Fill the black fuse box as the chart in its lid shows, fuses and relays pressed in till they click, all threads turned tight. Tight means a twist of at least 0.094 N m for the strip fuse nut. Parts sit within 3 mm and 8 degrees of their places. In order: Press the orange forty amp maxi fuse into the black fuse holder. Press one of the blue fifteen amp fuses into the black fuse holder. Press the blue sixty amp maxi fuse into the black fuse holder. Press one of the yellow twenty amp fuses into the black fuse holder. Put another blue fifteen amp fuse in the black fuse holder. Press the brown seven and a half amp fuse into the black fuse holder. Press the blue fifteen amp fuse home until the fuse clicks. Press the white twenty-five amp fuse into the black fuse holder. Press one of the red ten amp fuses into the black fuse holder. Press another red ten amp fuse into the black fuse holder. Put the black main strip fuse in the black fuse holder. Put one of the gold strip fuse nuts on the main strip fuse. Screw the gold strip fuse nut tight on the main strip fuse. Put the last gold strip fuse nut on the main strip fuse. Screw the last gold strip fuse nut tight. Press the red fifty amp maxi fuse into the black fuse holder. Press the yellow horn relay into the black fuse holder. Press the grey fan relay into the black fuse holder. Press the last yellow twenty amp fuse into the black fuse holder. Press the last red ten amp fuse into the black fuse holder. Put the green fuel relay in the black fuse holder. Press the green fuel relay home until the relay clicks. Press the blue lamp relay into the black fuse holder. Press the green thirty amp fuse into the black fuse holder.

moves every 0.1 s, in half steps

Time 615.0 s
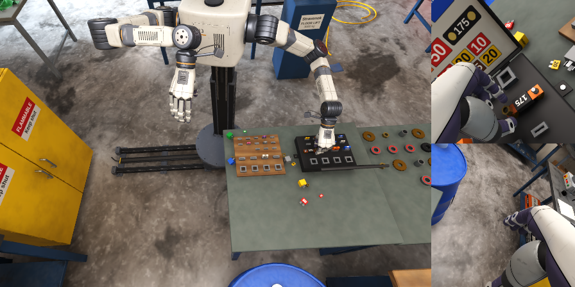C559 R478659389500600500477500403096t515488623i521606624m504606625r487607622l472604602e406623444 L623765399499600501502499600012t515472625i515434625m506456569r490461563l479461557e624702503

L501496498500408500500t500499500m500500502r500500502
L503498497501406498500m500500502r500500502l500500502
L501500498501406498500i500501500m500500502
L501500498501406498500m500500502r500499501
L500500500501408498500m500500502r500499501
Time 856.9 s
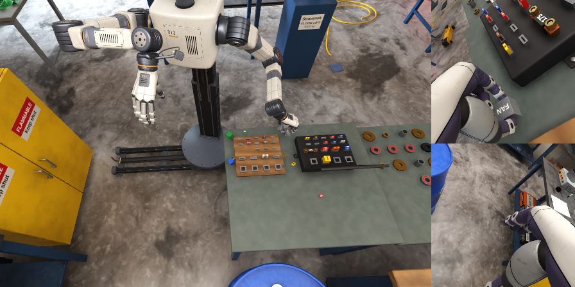C559 R448659388500600500477500403096t515488623i521606624m504606625r487607622l472604602e376623443 L593770430500600500400500501012t515473624i516435625m506456568r490460560l479461555e575718514

hold
L500500500m500500497r500499498l500499498
hold
L500496500
L500478500m500499498r499499499l500499499
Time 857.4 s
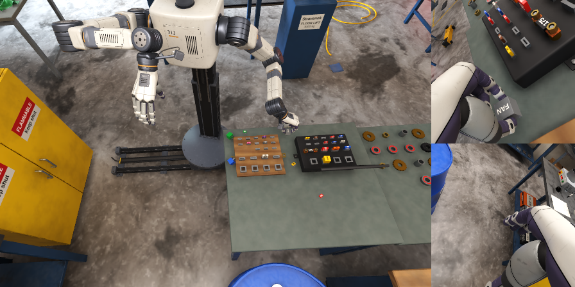C559 R448659388500600500477500403096t515488623i521606624m504606625r487607622l472604602e376623443 L593768430500600500400500501012t515473624i516435626m506456564r491459558l479460552e575718514

L503456497501500498500e515490494
L517434488e527484483
L536422475501498498500r500499499l500499499e533484470
L560438459e534486456
L580464444e534486447
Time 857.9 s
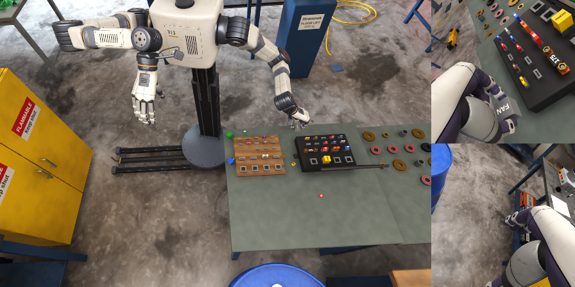C559 R448659388500600500477500403096t515488623i521606624m504606625r487607622l472604602e376623443 L603752424501600501400501500012t515473624i516435626m506455563r490458556l478458551e582714508

L592484436498498499500e533484442
L596494434e530482439
L595498436e527480436
L598500436500498497500e528478432
L595500436e525476430
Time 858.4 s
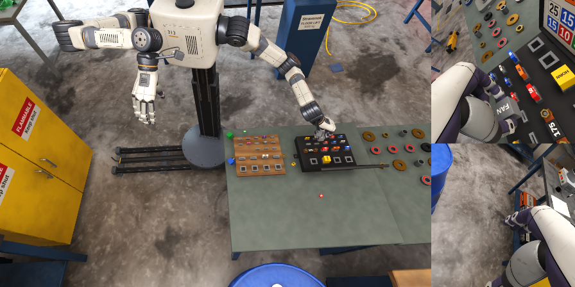C559 R448659388500600500477500403096t515488623i521606624m504606625r487607622l472604602e376623443 L629751407501600500400501498012t515473624i516435626m506455563r490458556l478458551e590709491

L596500434e520472426
L591500438e516470425
L587504442500498497500e511470424
L579506446e506472424
L573510449
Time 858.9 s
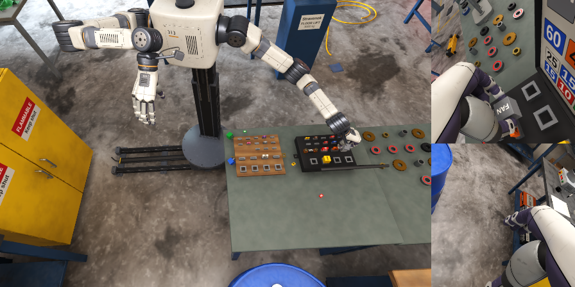C559 R448659388500600500477500403096t515488623i521606624m504606625r487607622l472604602e376623443 L652751392502600501400502497012t515473624i516435626m506455563r490458556l478458551e594701471

L564516457498500496500
L553522464
L531536479
L509542492
L498532499
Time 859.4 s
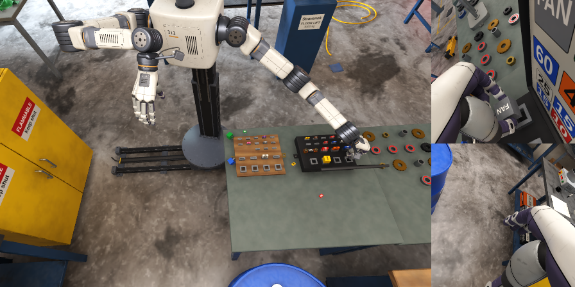C559 R448659388500600500477500403096t515488623i521606624m504606625r487607622l472604602e376623443 L662758386503600500400503497012t515473624i516435626m506455563r490458556l478458551e591699456

hold
L500502500
hold
L500502500500498500500
L500504500493498502500
